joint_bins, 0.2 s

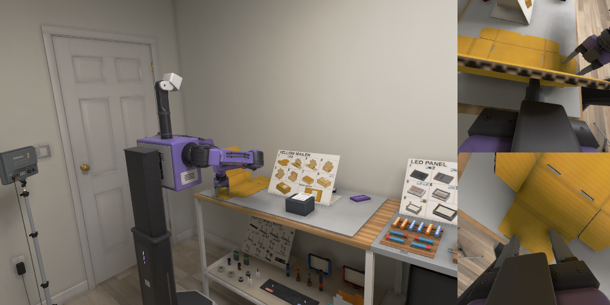R joints 79 30 75 111 -100 -72 65, 429 -2 27, 22 22 -95, 71 -71 0, 64. L joints 96 41 68 74 -16 -68 -61, 596 131 160, -1 -70 -72, -100 1 0, 0. Torso joints 803. Base. Camera -808 -1257 655, 71 67 -20, 68 -73 -6

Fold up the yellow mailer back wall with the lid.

128 128 128 128 128 128 128 174 103 131 140 104 154 111 99 0 128 128 128 128
